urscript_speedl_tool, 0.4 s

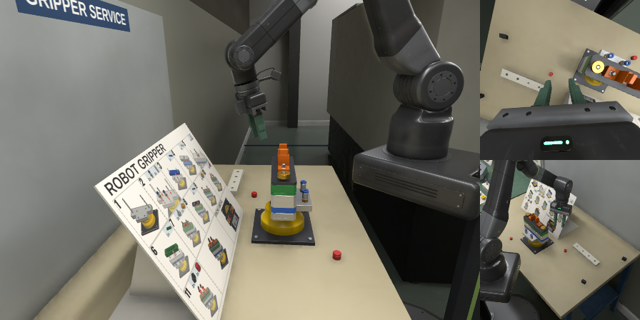R 49 205 835, 23 97 8, 36 -1 -93, 34. Base. Camera 1201, -1 32 95, 100 3 0

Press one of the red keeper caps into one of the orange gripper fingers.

speedl(in_tool([-0.041, -0.083, 0.198, 0.09, -0.34, -0.60]), a=5)
rq_move(176)
set_base([0.000, 0.000, 0.000])
